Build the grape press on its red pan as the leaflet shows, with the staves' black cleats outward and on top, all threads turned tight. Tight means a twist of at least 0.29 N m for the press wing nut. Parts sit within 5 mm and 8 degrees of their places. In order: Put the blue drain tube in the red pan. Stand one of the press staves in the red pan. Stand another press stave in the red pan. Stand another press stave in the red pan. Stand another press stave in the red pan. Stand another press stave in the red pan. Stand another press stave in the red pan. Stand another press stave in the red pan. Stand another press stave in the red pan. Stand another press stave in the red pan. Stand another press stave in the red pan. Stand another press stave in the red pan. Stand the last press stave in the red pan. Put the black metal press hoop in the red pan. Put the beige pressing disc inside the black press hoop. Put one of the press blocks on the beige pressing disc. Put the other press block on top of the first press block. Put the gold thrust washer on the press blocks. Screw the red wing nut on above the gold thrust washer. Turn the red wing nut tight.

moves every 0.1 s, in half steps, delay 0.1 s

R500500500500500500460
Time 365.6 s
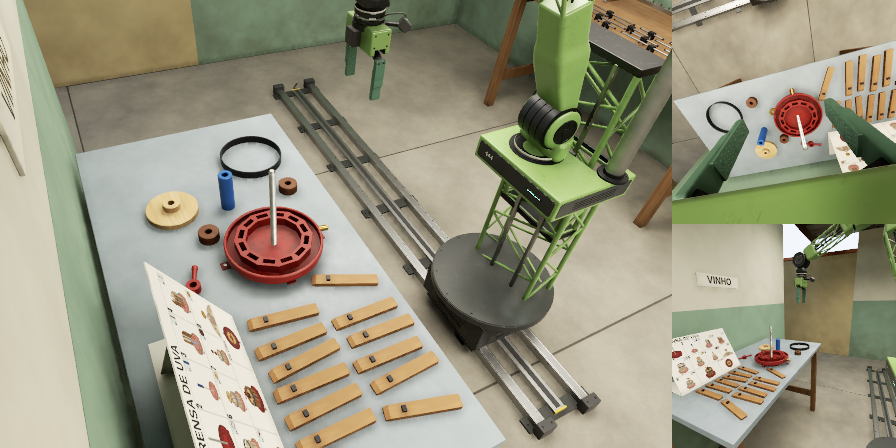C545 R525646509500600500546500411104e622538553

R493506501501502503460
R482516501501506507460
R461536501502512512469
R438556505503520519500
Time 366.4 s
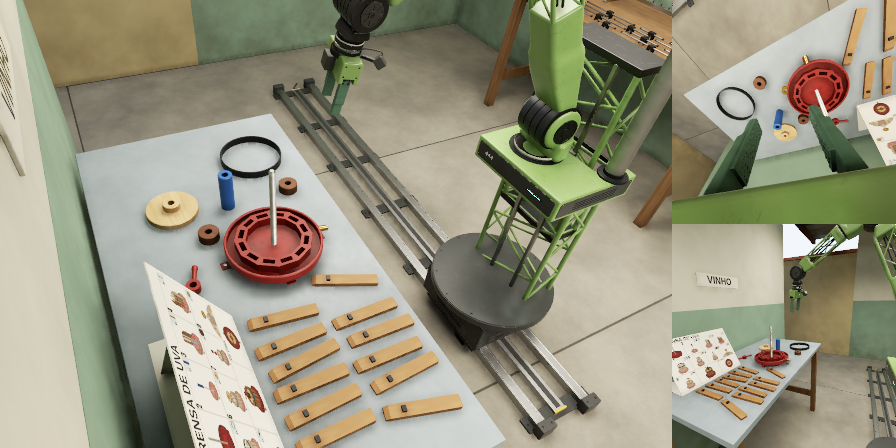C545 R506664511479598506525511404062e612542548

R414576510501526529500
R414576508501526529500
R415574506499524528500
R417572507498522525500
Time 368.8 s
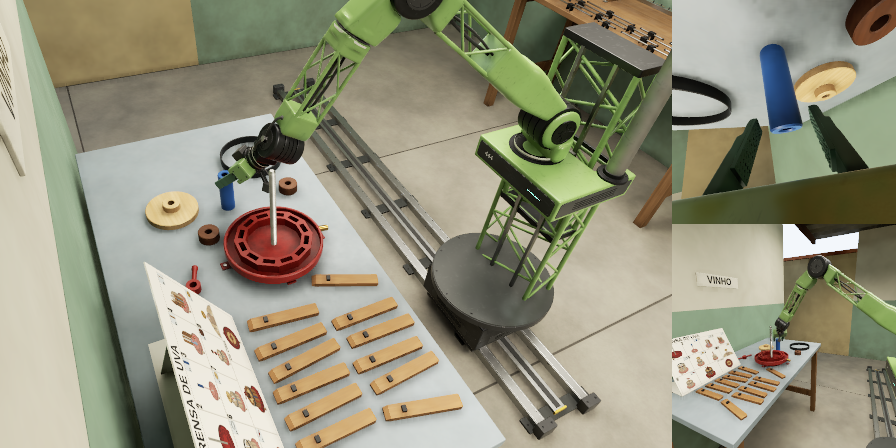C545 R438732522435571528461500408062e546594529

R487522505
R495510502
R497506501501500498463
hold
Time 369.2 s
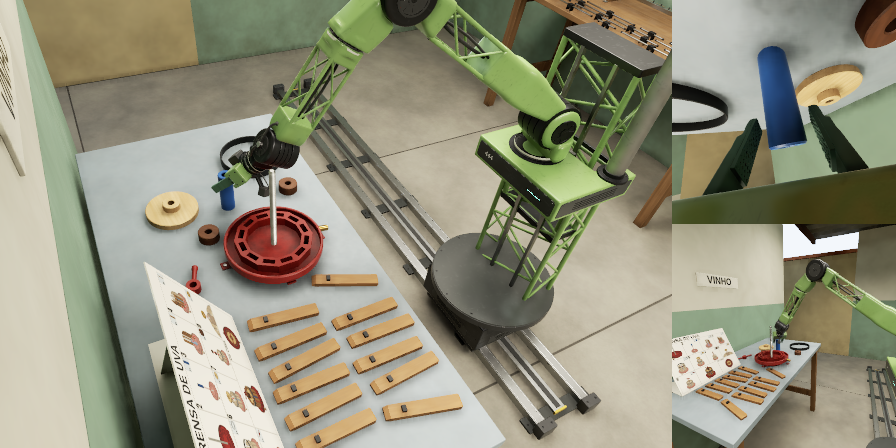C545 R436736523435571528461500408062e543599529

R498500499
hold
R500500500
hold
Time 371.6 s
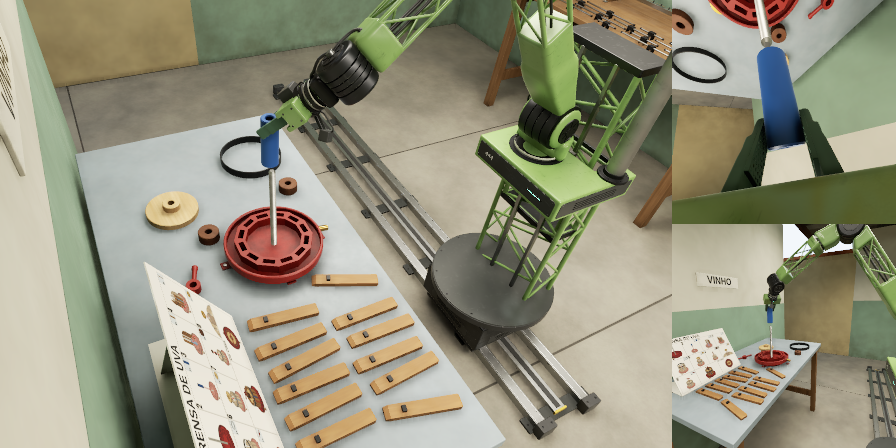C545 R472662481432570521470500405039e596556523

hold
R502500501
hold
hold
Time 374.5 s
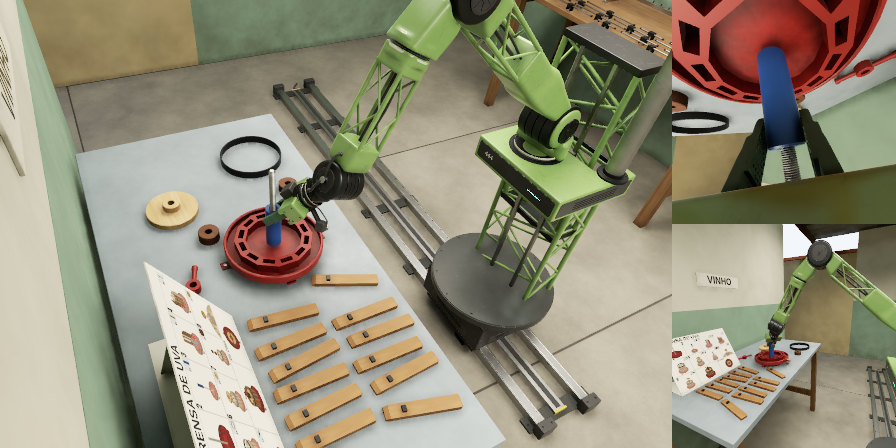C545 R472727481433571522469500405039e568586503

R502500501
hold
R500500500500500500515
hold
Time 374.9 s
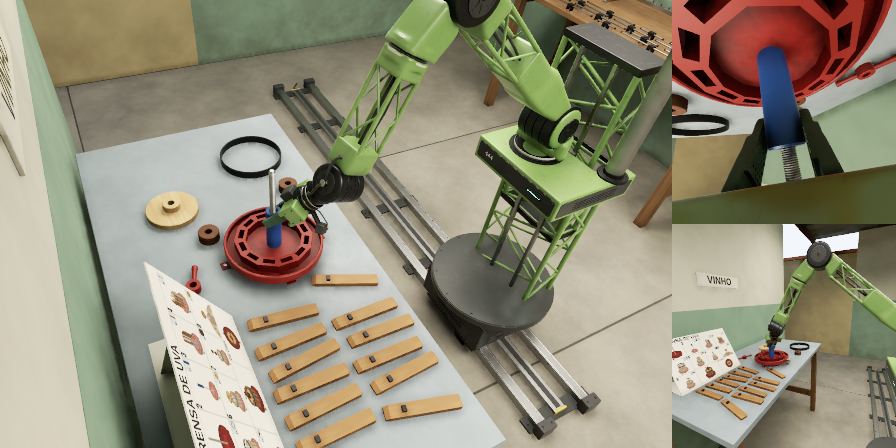C545 R472728481433571522469500405039e567586503

R500498500
hold
hold
R501500498
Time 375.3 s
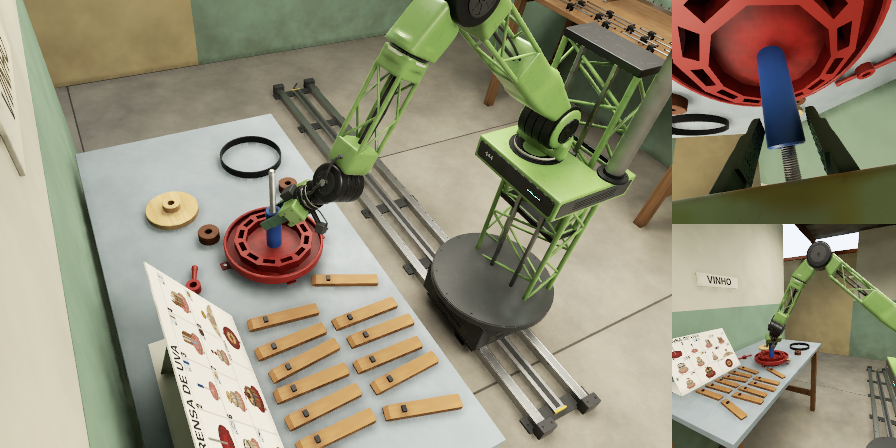C545 R472728481433571522469500405054e567586503

R503496499
R510488498
R518482494
R525476491
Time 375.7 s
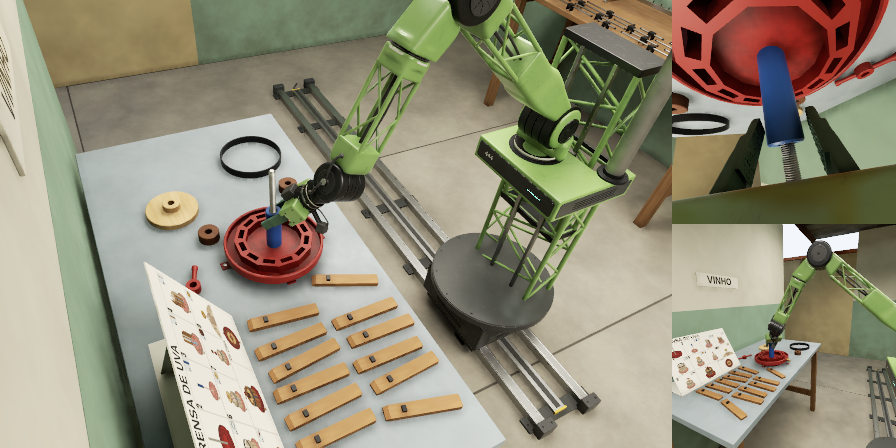C545 R473727481433571522469500405054e568585503

R528474490499500497500
R537478483500498489500
R549490477500494478485
R547506474499494471500
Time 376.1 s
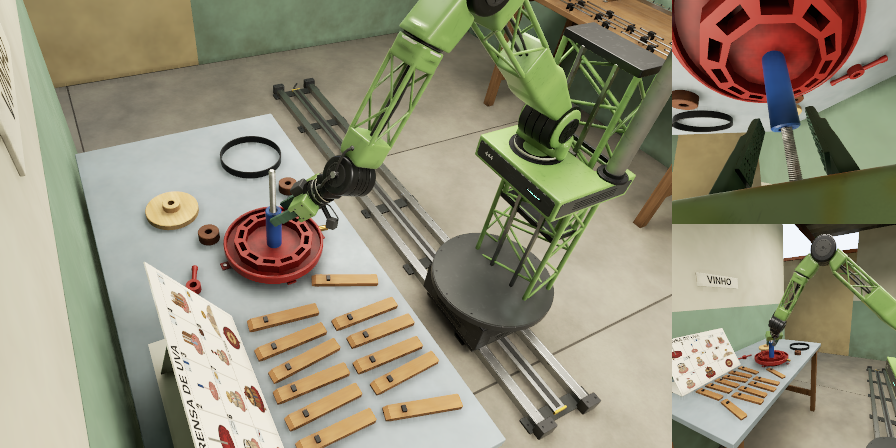C545 R480722478435573522470501405054e574580503

R540516477498494469500
R534524480498494467500
R536524480500496468500
R538522481500496468500
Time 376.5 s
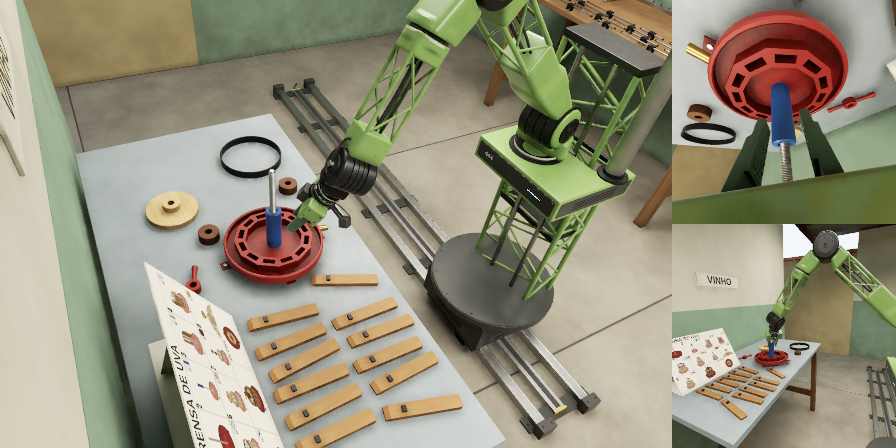C545 R489724473452586518475507403039e576578504

R540524482498494467500
R540522482497494466500
R543524481497494464500
R546526478495494459500
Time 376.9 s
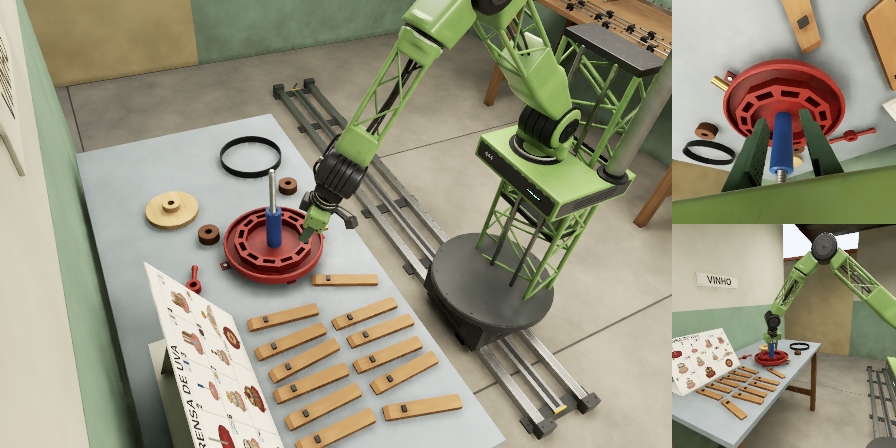C545 R498729469473595516481511402039e574580503

R549526477494492456500
R554530475492490451500
R562532469489490442500
R565532468487488436500
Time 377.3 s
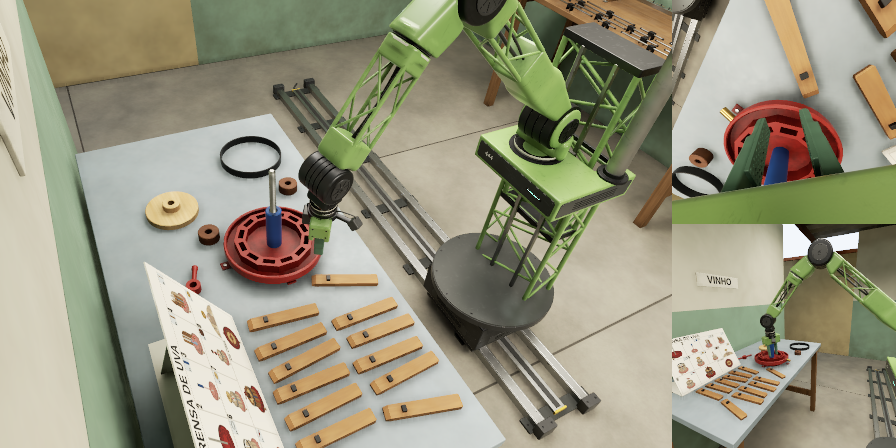C545 R508735464503599512491512401039e569586501

R567530469485488436500
R563530474486488440500
R555532482488490450500
R544530492494494463500
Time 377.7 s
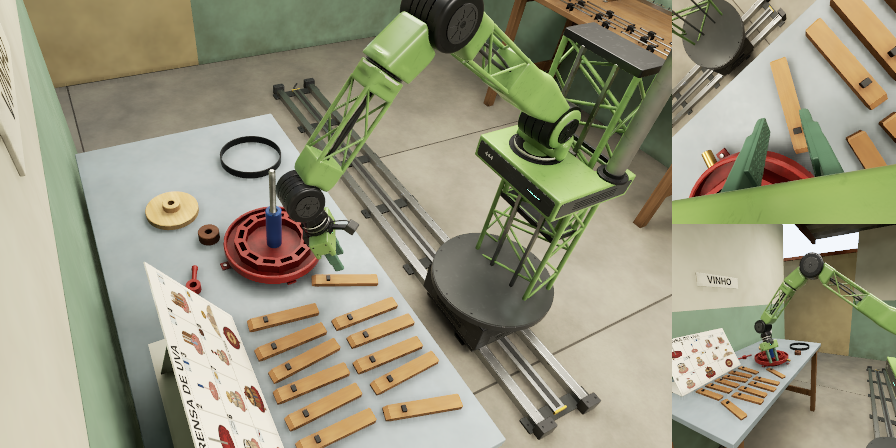C545 R522741457546589505504503400039e558600498

R530526501498498478500
R514518503
hold
hold
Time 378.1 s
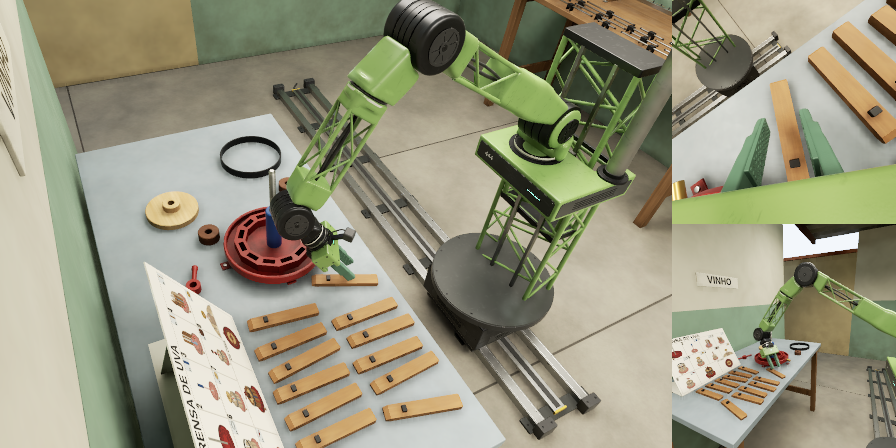C545 R529747456561579504507499400039e552609495

hold
R504514502503500499500
R506528502
R506536500
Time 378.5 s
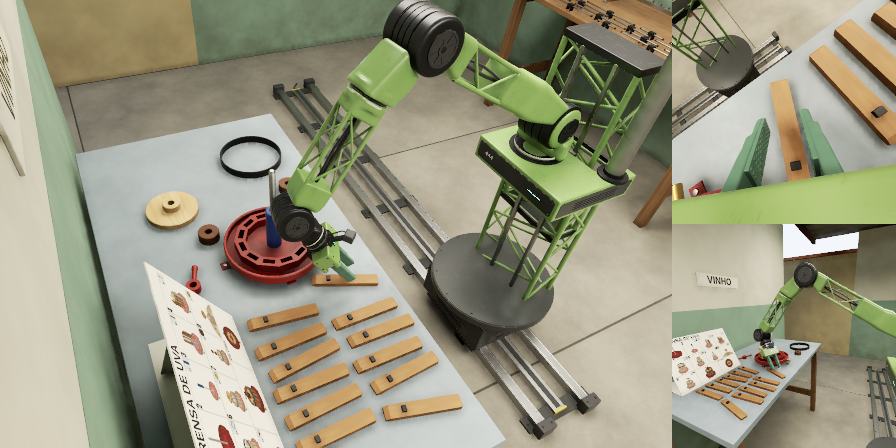C545 R530749456562579504507500400039e552609495

R506530500
R506524500
R504518502
R502508501
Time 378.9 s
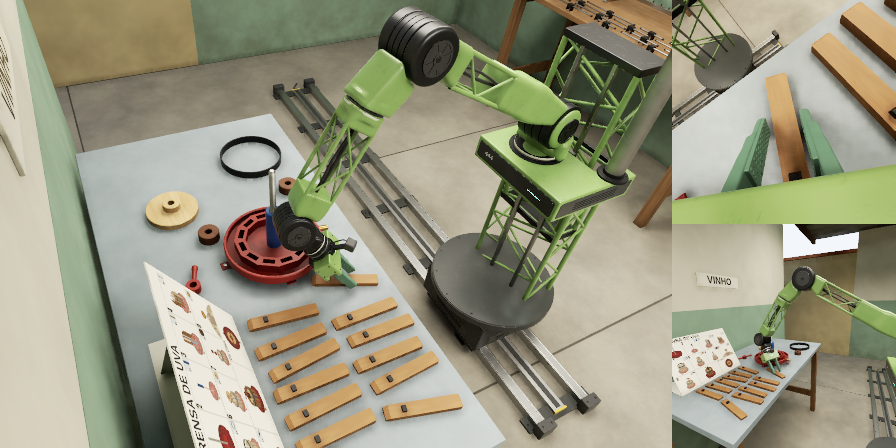C545 R531755457562578505507500400039e550613493

R500504500500500500476
hold
hold
hold
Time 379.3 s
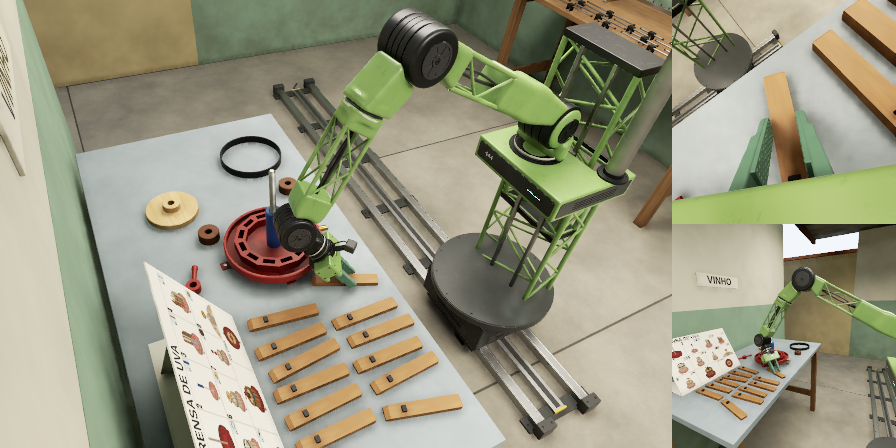C545 R531756457562578505507500400029e550614493

hold
hold
R500496500
R500484500
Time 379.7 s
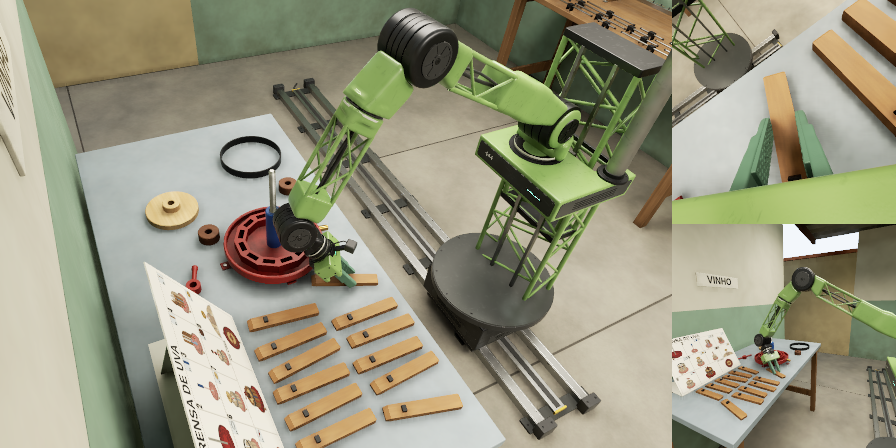C545 R531756457562578505507500400029e550614493

R500468500499498502500
R496454500493494506500
R492448503485486509500
R488450513474476515500
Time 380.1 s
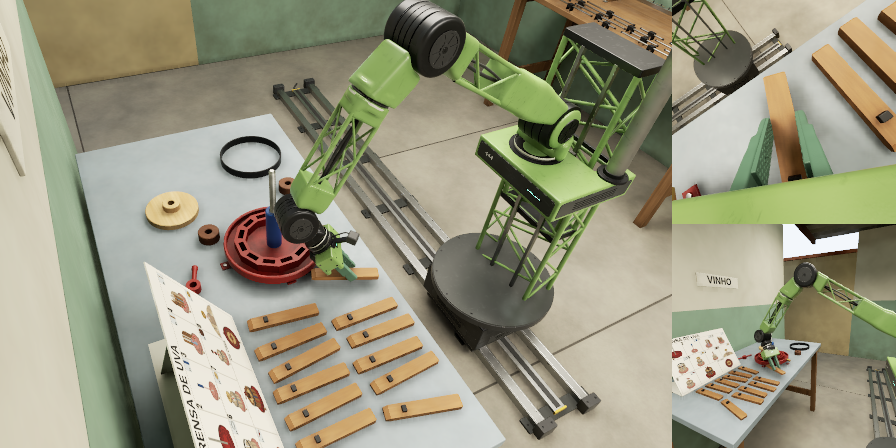C545 R530748457559580504510497401029e552609494

R486456523466466519500
R478460532461460521500
R471464540460458523500
R459464546460458523500
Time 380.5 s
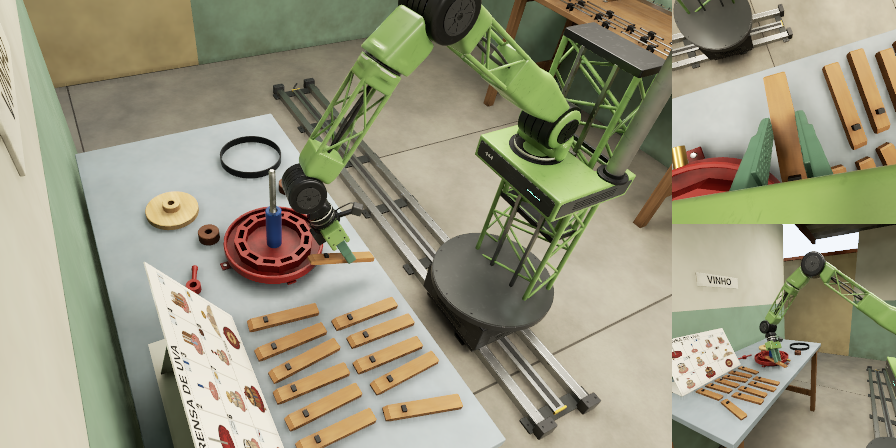C545 R526739462547588496538475411029e558596503

R450464553460458523500
R443468559460458523500
R445468560460460523500
R447470556463462522500
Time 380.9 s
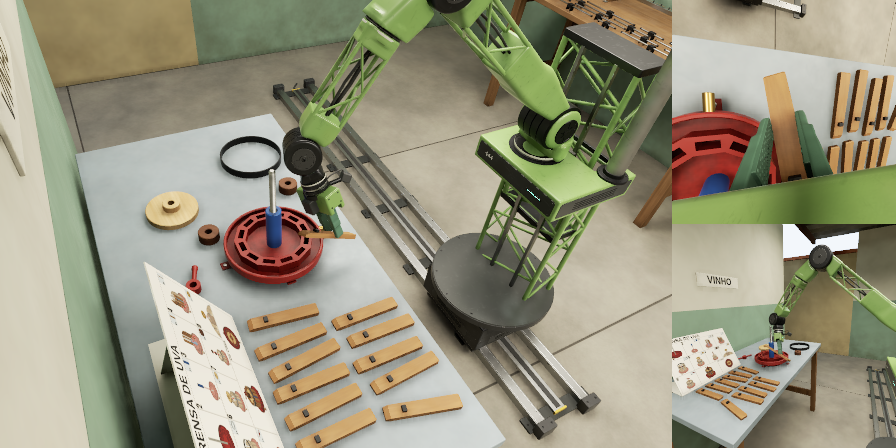C545 R515732474535592481568461437029e559586517

R448472552463462522500
R449476550463462522500
R447478550463462522500
R440482547463462522500
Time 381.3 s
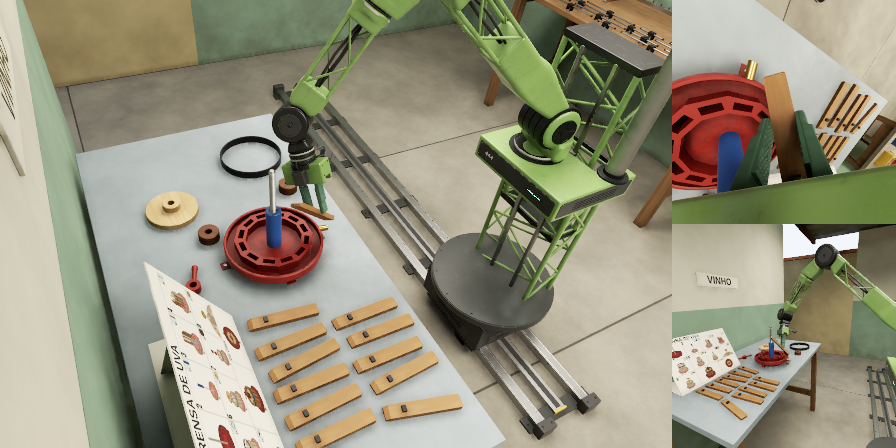C545 R504726485528589465587461471029e557581532

R432484543462462523500
R425488540462462523500
R418490537460462523500
R409492532459464522500
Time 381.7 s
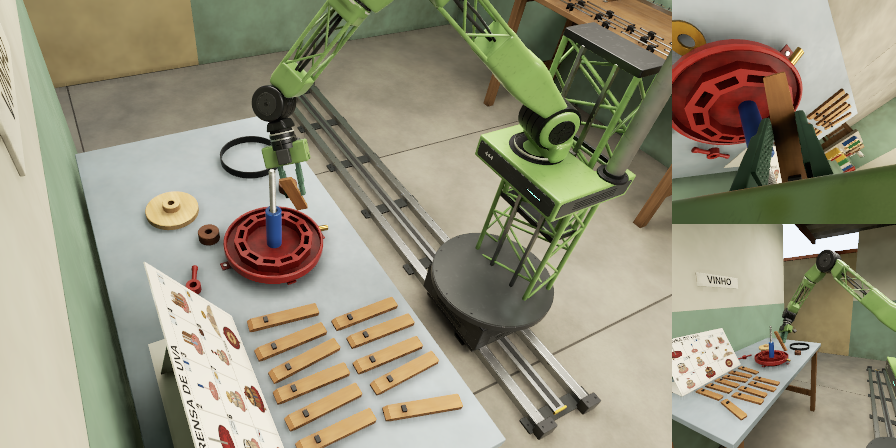C545 R489722495526581448596474508029e550585545

R407494527459466522500
R417498518462468519500
R432506507466470514500
R458514496473478508500
